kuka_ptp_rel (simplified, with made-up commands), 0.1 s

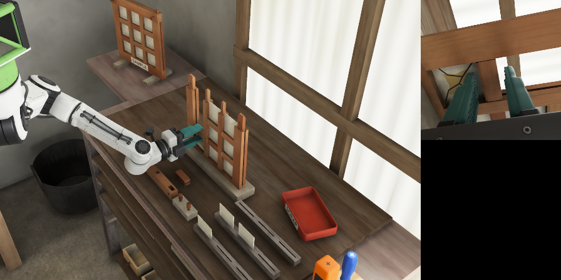R joints -42 67 126 106 51 -59 -29, 899 -140 968, 92 -40 0, 0 0 100, 36. Torso joints 546. Base. Camera -144 -819 1980, 66 40 -64, 51 -86 0

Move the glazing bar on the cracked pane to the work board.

PTP_REL {A1 0.01, A2 -0.02, A3 0.00, A4 -0.05, A5 0.03, A6 0.02, A7 -0.03}
GRIP(19.2)
